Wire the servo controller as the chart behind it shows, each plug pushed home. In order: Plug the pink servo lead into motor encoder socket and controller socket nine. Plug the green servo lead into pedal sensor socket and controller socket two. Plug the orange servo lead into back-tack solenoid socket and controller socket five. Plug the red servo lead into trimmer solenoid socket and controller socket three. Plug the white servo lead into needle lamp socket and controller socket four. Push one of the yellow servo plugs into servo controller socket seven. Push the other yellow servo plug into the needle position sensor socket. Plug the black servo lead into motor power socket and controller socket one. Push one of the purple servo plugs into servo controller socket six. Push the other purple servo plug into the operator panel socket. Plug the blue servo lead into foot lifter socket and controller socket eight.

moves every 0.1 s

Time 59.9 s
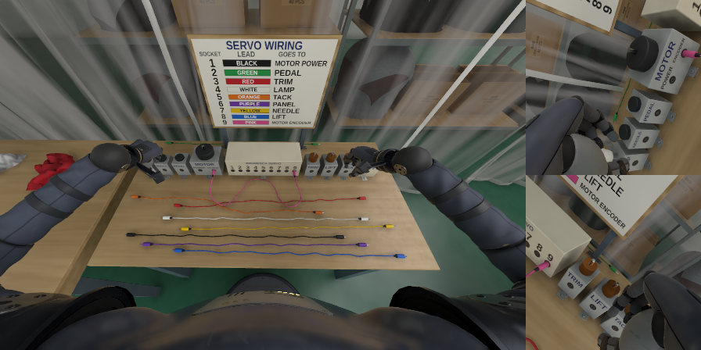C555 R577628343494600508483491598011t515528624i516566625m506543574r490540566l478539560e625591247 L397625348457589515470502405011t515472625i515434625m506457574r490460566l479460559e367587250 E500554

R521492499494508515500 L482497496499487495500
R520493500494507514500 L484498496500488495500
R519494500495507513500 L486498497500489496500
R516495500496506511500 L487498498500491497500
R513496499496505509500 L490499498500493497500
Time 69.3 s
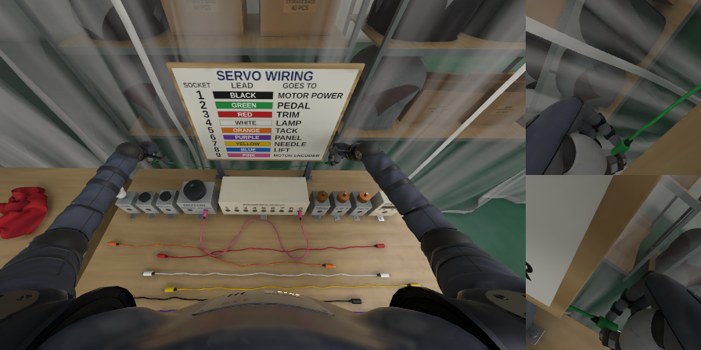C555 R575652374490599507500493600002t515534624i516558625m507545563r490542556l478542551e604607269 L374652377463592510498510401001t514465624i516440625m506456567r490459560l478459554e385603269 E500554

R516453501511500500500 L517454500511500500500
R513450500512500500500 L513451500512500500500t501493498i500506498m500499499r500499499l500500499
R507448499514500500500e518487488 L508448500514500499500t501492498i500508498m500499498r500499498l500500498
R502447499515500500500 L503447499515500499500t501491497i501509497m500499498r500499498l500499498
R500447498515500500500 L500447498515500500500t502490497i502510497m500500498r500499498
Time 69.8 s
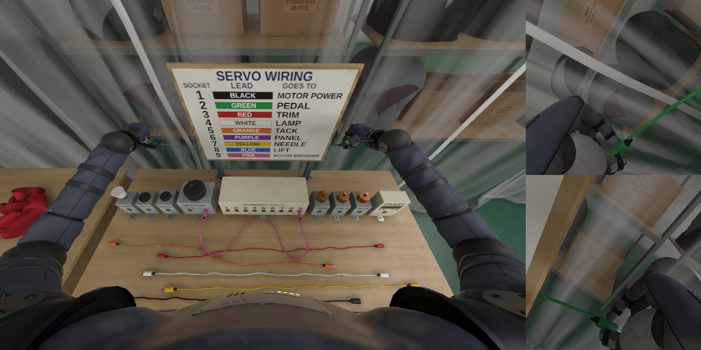C555 R580627375491595528500472596002t515534624i516558625m507545563r490542556l478542551e613601263 L380627378463588530498531405001t514464624i516441625m506455566r490458558l478459553e379601262 E500554

R500447498515500500500 L500448498515500500500t502489497i502510496m500500498r500499498l500499499
R500448498515500501500 L500448498515500500500
R500448498515500501500 L500448499515500500500t501493498i501506498l501500499
R500448499514501500500 L499447499514500500500t500496499i500503499l501501500
R500448499511501500500 L499447499512500500500m500500502r500501501l501501501e494490502
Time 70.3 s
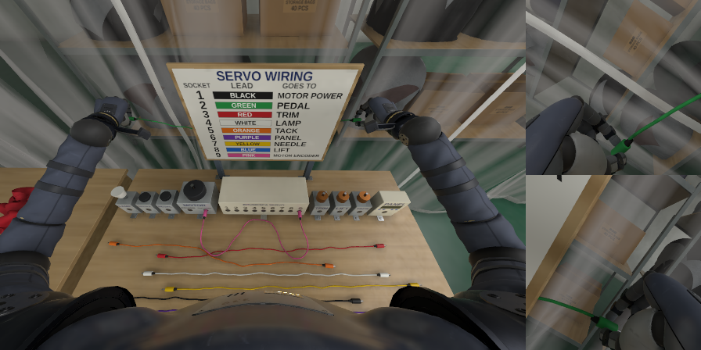C555 R580595375491582556501444583002t515534624i516558625m507545563r490542556l478542551e616599260 L380595378463575555498559419002t514465625i516441625m507455563r490457556l478458551e376598258 E500554

R500447500508500500500 L500447499508500500500r500501502l501501502e493486507
R501446500506500500500 L500448500505500500500m500501502e493483511
R500447500 L500446500503500500500e494480515
R500447500501500500500 L500446500502500500500e495477518
R500446500 L500446500
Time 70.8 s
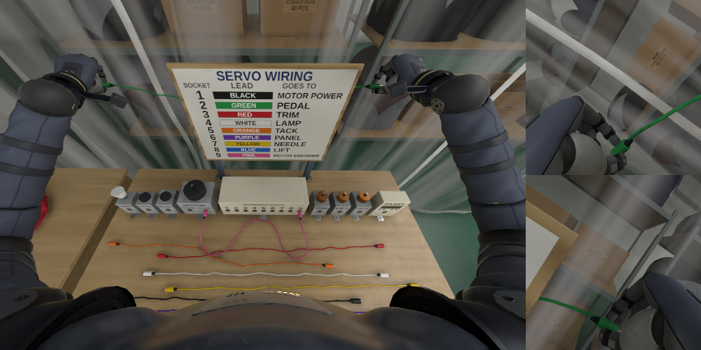C555 R580565375491577563501436577002t515534624i516558625m507545563r490542556l478542551e618589268 L380565378463569562499566425001t514465625i516441625m507456566r490458558l479459553e372588265 E500554

R500446500 L500447500
R500446500 L500446500
R500447500 L500447500
R500451500 L500450500
R500456499 L500455500
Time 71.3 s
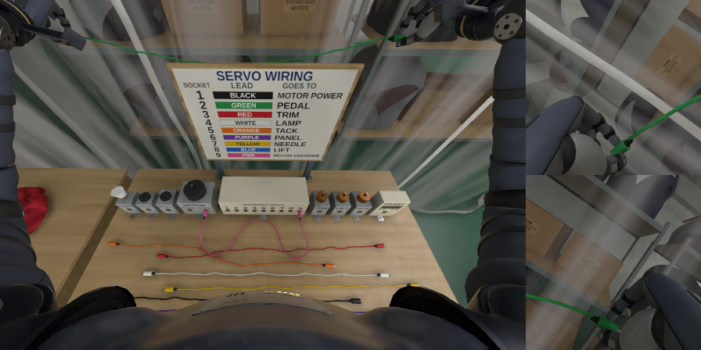C555 R581536375491577563501437577002t515534624i516558625m507545563r490542556l478542551e616575282 L380536378464569562498567425001t514465625i516441625m507456566r490458558l479459553e374575278 E500554

R500462499t502512496i501490497r500501500 L500463499
R500471500 L500471499
R500484500501500500500 L500484500
hold
hold
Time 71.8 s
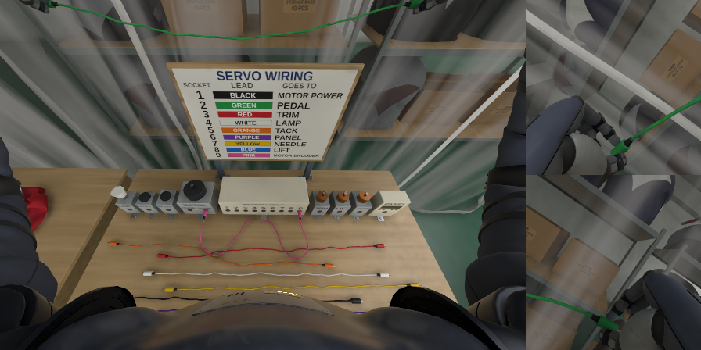C555 R580524375491577564501436577002t516535624i516559626m507545563r490543556l478542551e614567288 L380524378464569562498566425001t514465625i516441625m507456566r490458558l479459553e376568284 E500554

hold
hold
hold
hold
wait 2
B493500500
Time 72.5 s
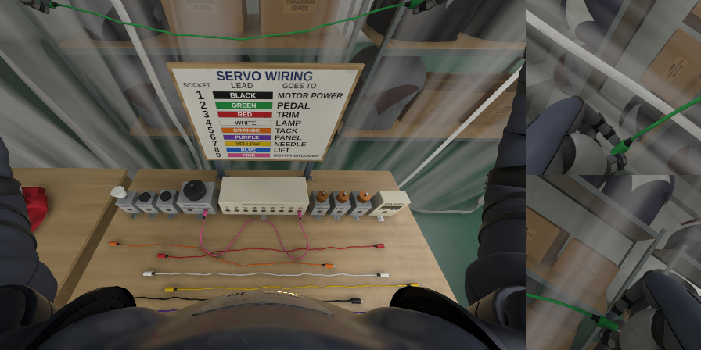C555 R581524375491576564501436577002t516535624i516559626m507545563r490543556l478542551e614568288 L380524378464569563498567425001t514465625i516441625m507456566r490458558l479459553e376568284 E500554

B479500500
B465500500
B454500500
R500494488 B446500500
B441500500
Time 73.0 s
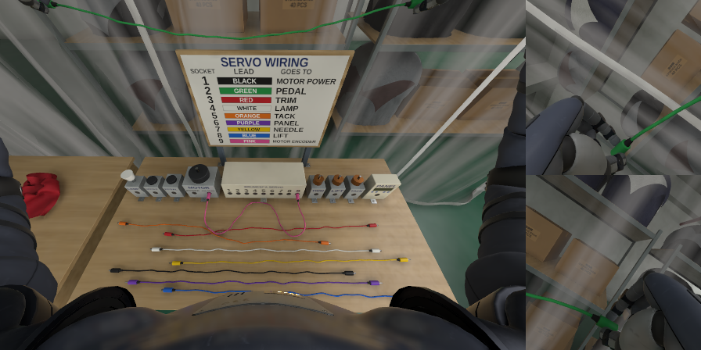C555 R581524375491576564501436577002t516535624i516559626m507545563r490543556l478542551e614567288 L380524378464569562499567425001t514465625i516441625m507456566r490458558l479459553e376568283 E500554

B441500500
B444500500
B451500500
B462500500
L500500501 B475500500
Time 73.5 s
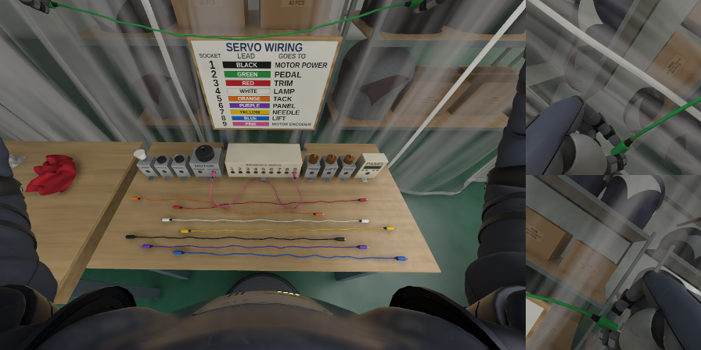C555 R580523375491576564501436576002t516535624i516559626m507545563r490543556l478542551e614568291 L380523378464569563498567426001t514465625i516441625m507456566r490458558l479459553e376569287 E500554

B488500500
R500503506499500500500
hold
hold
hold
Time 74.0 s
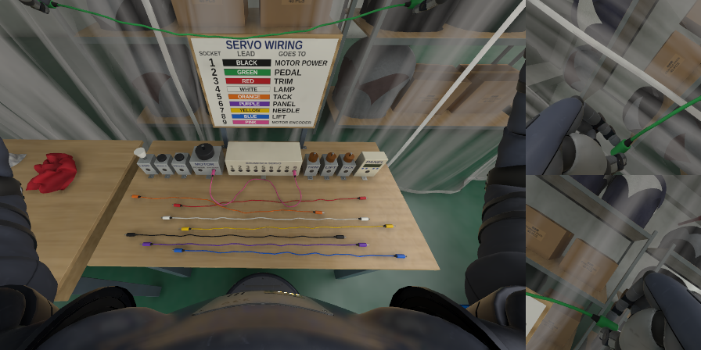C555 R580524375491577563501436577002t516535624i516559626m507545563r490543556l478542551e614567287 L380524378464569562498566425001t514465625i516441625m507456566r490458558l479459553e376568283 E500554

hold
hold
hold
hold
Rt501510497i502488496
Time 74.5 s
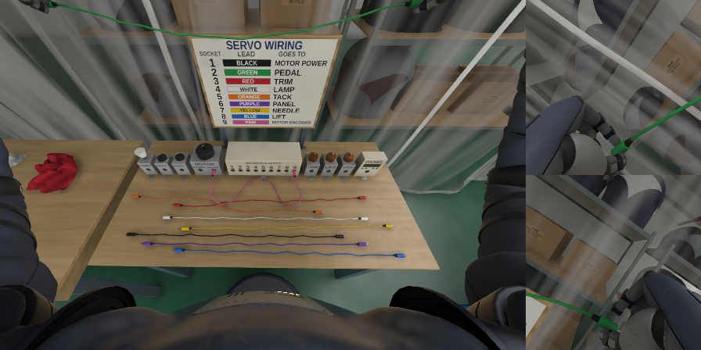C555 R580524375491577564501436577002t516535624i516559626m507545563r490543556l478542551e614567288 L380524378464569562498567425001t514465625i516441625m507456566r490458558l479459553e376568284 E500554

hold
hold
R500501499 L500501499
R499513498497500500500 L499513498497500500500
R498526496494500500500 L498526496494500500500
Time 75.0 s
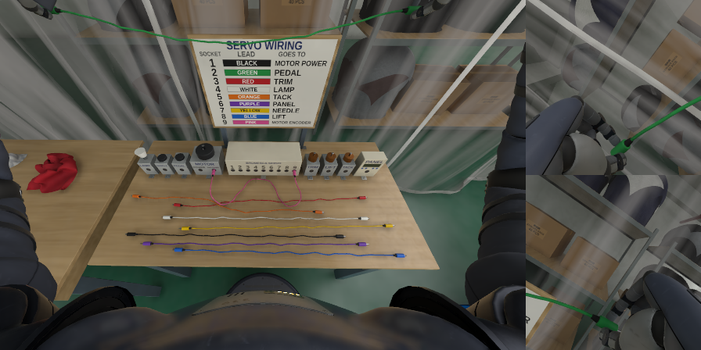C555 R580528374491578561501438579002t516535624i516558626m507545563r490543556l478542551e614568287 L380528377464571560498564423001t514465625i516441625m507456566r490458558l479459553e375569283 E500554

R496536494493500500500 L497536493493500500500
R496543492491500500500 L497543492491500500500
R496548490490500500500 L496548491490500500500
R496550491489500500500 L496550491489500500500
R496551491489500500500t501511497 L496551491489500500500
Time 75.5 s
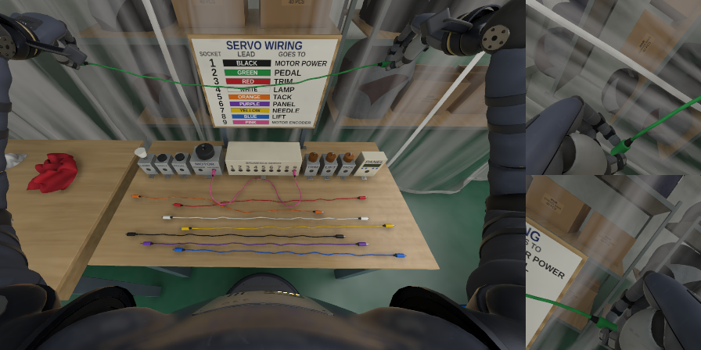C555 R578553369491588547501453588001t516535624i516558625m507545563r490543556l478542551e617577280 L378553373463580547498550413001t514465625i516441625m507456566r490458558l479459553e371576273 E500554

R495552491489500500500 L496552491489500500500t501494498i501506498m500500501r500500501
R495552491489500500500 L496552491489500500500t501495499i501505499
R496551491489500500500 L496551491489500500500
R496551492489500500500 L497551491489500500500
R496552492489500501500 L496552491489500500500
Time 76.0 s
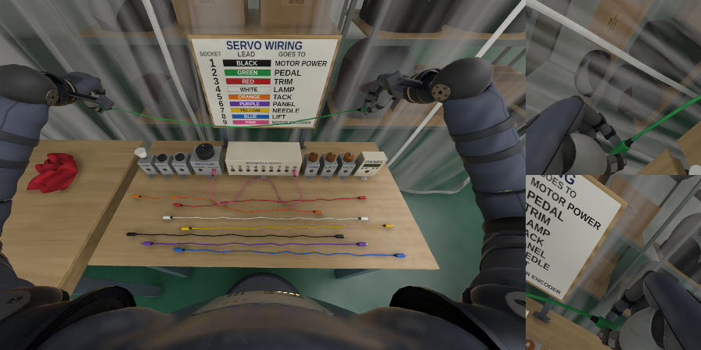C555 R575582364490596528502472596001t516535624i516558626m507545563r490543556l478542551e619585272 L376582367463588530498531405001t514465625i516441625m507456567r490458559l479459553e368581263 E500554

R495552492489500501500 L496552491489500500500
R495552491489500500500 L496552491489500500500
R496552491489500500500 L496552491489500500500
R496552490489500500500 L496552491489500500500e500505493
R496551489490500500500 L497551489490499500500e500506492
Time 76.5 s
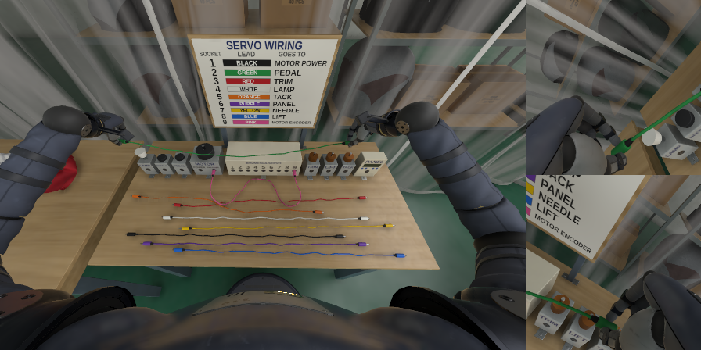C555 R573608359490599510502491600001t516535624i516558626m507545563r490543556l478542551e618593266 L374608362463592513498513401001t514465625i516441625m507456567r490458559l479459553e368585257 E500554

R497551486492500500500 L498551486492500500500
R498550482494500500500 L498550481494500500500
R498548478496500500500e504507478 L498548478496500500500
R499547475 L499547475498500500500
R500547475499500500500 L500547475
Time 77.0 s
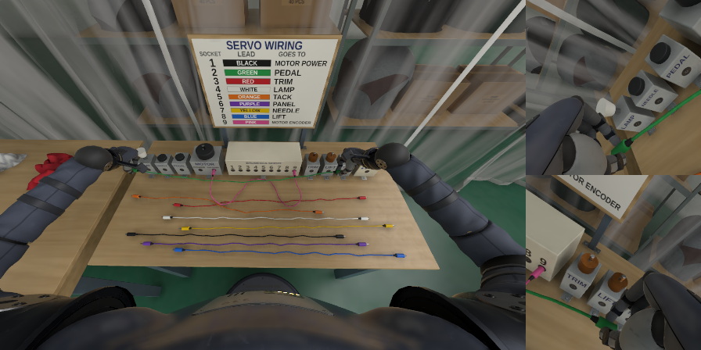C555 R572635348490599500502501600001t516535624i516558626m507545563r490543556l478542551e619598255 L372636351463593503498503400001t514465625i516441625m507456567r490458559l479459553e367588248 E500554

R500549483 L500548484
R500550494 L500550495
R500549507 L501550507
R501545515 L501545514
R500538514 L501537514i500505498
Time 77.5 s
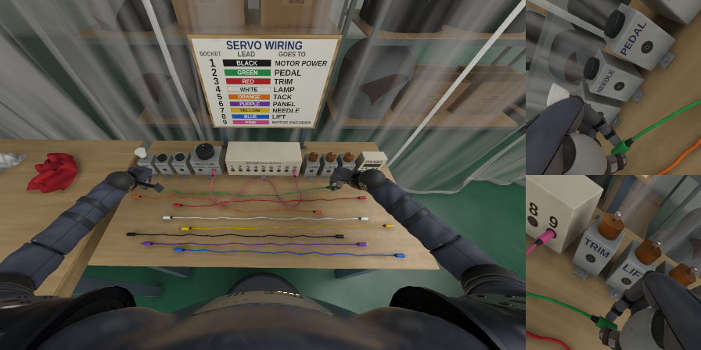C555 R572662347489599498502502600001t516535624i516558626m507545563r490543556l478542551e613607251 L372662350463593503499503400001t514465625i516441625m507456567r490458559l479459553e374600247 E500554

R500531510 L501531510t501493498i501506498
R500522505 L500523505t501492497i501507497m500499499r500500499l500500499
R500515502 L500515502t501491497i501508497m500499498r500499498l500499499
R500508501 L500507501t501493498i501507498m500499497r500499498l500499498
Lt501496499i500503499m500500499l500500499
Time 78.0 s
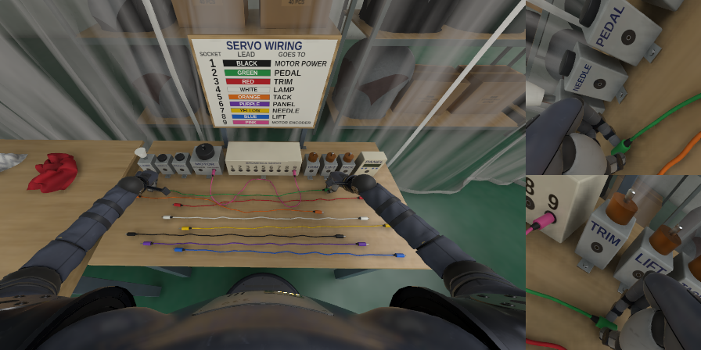C555 R572673350489599499502501600001t516535624i516558625m507545563r490543556l478542551e608611254 L372673353463593503498503400001t514464624i516441625m507455564r490457557l478458552e380606251 E500554

Rt500511497 L500503500t502495499i501505499l500500501
Lt502493498i501506498l500500501
Lt502492498i501508498
Lt502491497i501509497m500500499l500500499
Rt500508497i501492497 L500501500t502493498i501507498r500500499
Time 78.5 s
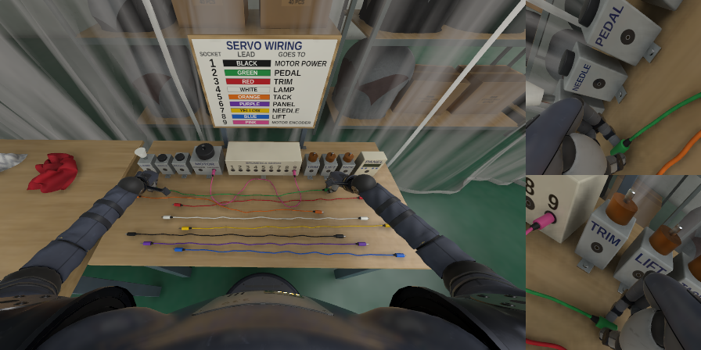C555 R572673350489599499502501600001t516535624i516557625m507545563r490543556l478542551e608611253 L372673353463593503498503400001t514465624i516441625m507455564r490457557l478459552e380606251 E500554

R500500500500500498500t500503499i501497499 L500500501t501498499i501502499
R500496501500500497500t500499500i500501500 L500498501t500501500i500499500m500500501r500500501l500500501
R499492501500500496500t500498500i500502500 L500495501500500501500t500502500i500497500r500500501
R499489501500500494500t500497500i499503500 L500492500500500502500t500503500i499496500
R498491500500500492500t500495500i499505500m500500501r500500501l500500501 L500491500500500503500t500505500i499496500
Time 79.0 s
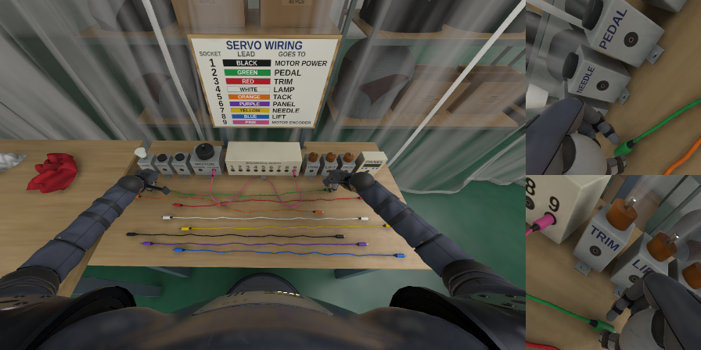C555 R572669350498600499502501600006t515532624i516560625m507545563r490543556l478542551e608611254 L372671353461592503498503400006t513468624i516437625m507455565r490457558l478459553e379606251 E500554

R498494500501500491500i499506500m500499505r500498503l500499503 L500492500500499504500t501505500m500500502r500500502l501502503
R497496500501500489500m500499504r500497504 L501494501500499505500m500503505r500503504l501501502
R497496500500500486500m500499507r500500504l501498505 L502496500500500505500i500499500m500502505r500503504l501502503
R497496500500501484500m500500504r500499504l500500503 L502496500501500506500m500501504r500501502l501502503
R497496500501501483500m500501504r500500502l500500503 L501496500501499507500t501500500r500500502
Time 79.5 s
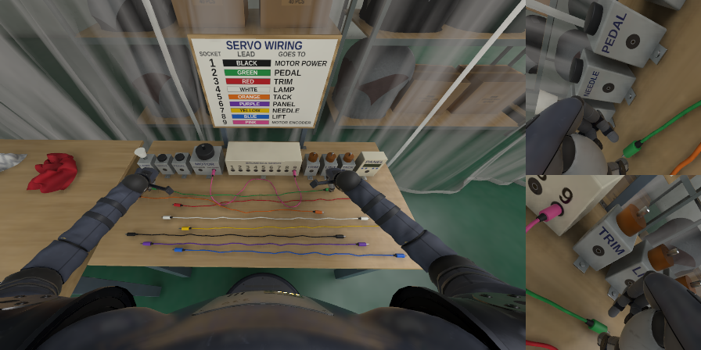C555 R571667350522598500503499600011t515528624i515566625m507543570r490541562l478540556e604613257 L373668353452587504499504400011t514472624i515435625m507458570r490460562l479462557e380607251 E500554

R497495500501500482500m500500502r500500502l500500502 L501495500500499508500m499500502r500500502l500500502
R497495500501500482500m500500502r500500502 L502494500500500509500m499500502r500500502
R497496500501500482500m499500502l500500501 L502495500501500509500r500500502
R497496500501501483500m499500502r500500502l501500501 L502496499501499509500m500499502r500500502l500499501
R496496500501501484500r500500502e489503511 L502495499500499508500
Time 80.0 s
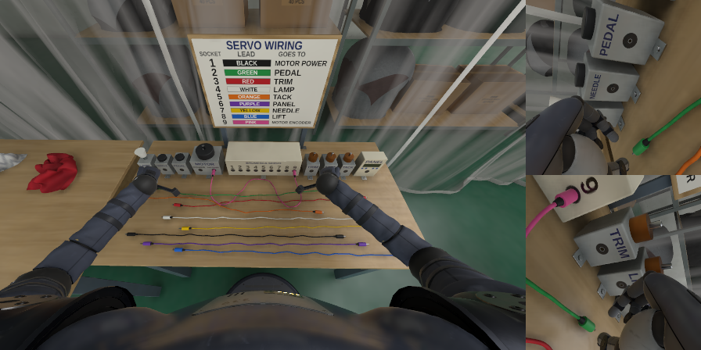C555 R571664350553585502503496600011t515528624i515566625m506543574r490541565l479540559e597617262 L373665353438579504500505400011t515472624i515434625m506457573r490460565l478461559e383609251 E500554

R497496500501500485500m500500501 L501495500500499507500
R498497500500500487500l500499501 L501496501501500506500m500499501
R499498500500500490500 L501497500501500506500
R498499500501500492500 L501497500500499505500
R499499499501500493500 L501498500500499504500
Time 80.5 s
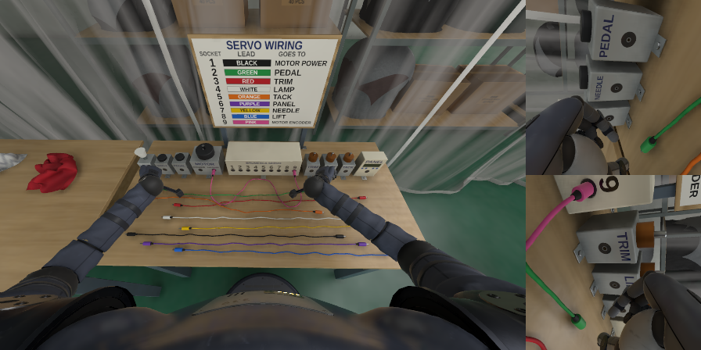C555 R570662350569572503502495600011t515528624i515566625m506543574r490540566l479539560e592618266 L373662353430572504500505400011t515472624i515434625m506456574r490460566l478461559e384611252 E500554

hold
hold
R500500500500500499500
hold
hold
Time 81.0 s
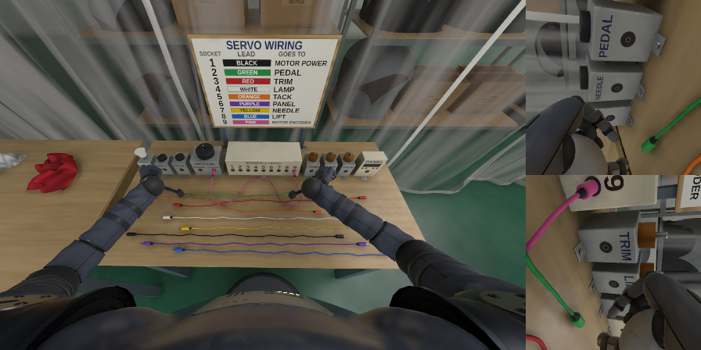C555 R571662350571570503502495600011t515528624i515566625m506543574r490540566l479539560e591618267 L373662353429571504500505400011t515472624i515434625m506456574r490460566l478461559e385611252 E500554

R500504500500497500500 L500504500500503500500
R500509500500493500500 L500509499500506500500
R501512499500491500500 L500512499500508500500
R501513499500491501500 L500513499500508500500
R501515499500493501500 L500516500500506500500
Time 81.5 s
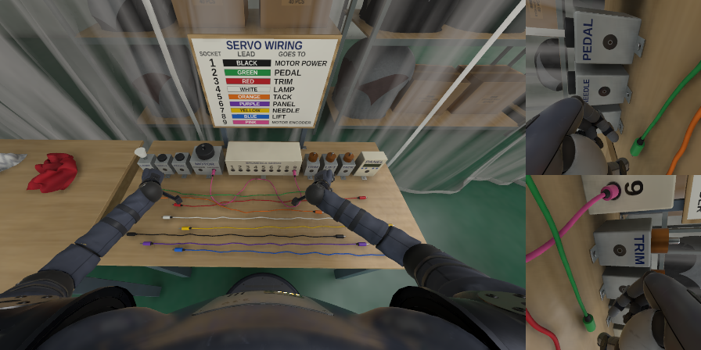C555 R571667351570570511490495599011t515528624i515566625m506543574r490540566l479539560e595617264 L373667353430571511490505401011t515472624i515434625m506456574r490460566l478461559e383610250 E500554

R501518500500494500500 L500518500500504500500
R500517500 L501517500
R500514500 L501512500500501500500
R500508500 L500506500
hold
